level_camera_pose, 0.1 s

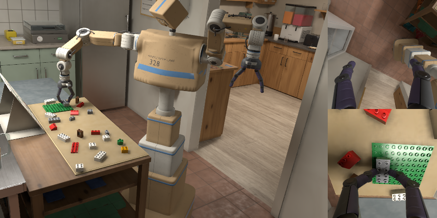R -562 778 1863, 0 100 0, -83 0 -56, 24, tips 0 -20 145, 0 21 146. L 442 447 1433, 0 100 0, -93 0 36, 126, tips 0 75 146, 0 -74 147. Base. Camera 831, 3 38 92, 100 -9 0
R359695716500600500417500444024t500500500i500500500 L610612608500600500407500536126t500500500i500500500 B500500500

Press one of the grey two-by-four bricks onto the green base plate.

R360695715500600500417500444009t500530484i500457474
